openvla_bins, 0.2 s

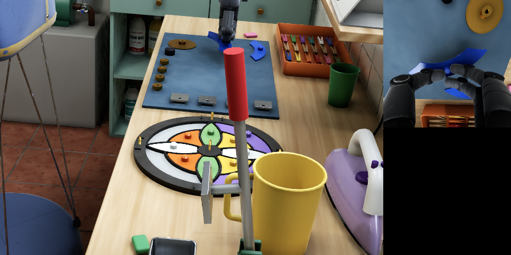R 102 -258 1852, -7 88 47, 8 -46 88, 3, tips 0 -15 159, 15 15 161, -15 6 158. Base. Camera 1522, 7 -89 -46

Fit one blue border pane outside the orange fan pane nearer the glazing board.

116 144 90 131 90 108 0 128 129 127 128 127 128 128 128 128 128 128 128
